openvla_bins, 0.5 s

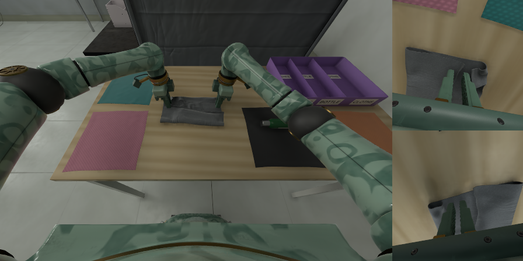R 99 -121 602, -12 55 83, -1 83 -55, 10. L -124 -123 602, 10 54 84, 0 -84 54, 16. Base. Head 0 57. Camera 464, 0 -54 -84

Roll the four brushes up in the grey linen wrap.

125 115 118 129 128 128 90 127 118 115 130 129 128 90 128 128 128 128 128
